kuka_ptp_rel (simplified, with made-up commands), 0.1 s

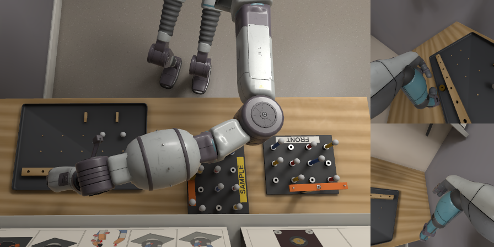R joints 118 64 -42 100 -113 103 -146, 734 -474 316, 0 0 -100, 98 -20 0, 119, tips 21 -14 152, 30 130 154, 6 130 155. L joints 127 21 -82 78 98 -63 -12, 842 -109 107, -1 1 -100, -37 93 1, 19, tips 24 -30 134, 25 -85 135, 9 -54 93. Torso joints 291. Camera 854 236 1154, -26 -7 -96, -29 96 0

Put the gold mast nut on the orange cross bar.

R: PTP_REL {A1 0.09, A2 0.00, A3 0.04, A4 -0.02, A5 0.02, A6 0.06, A7 -0.02}
L: PTP_REL {A1 -0.58, A2 -0.35, A3 -0.89, A4 -0.24, A5 -0.25, A6 1.17, A7 -0.31}
L: GRIP(19.2)
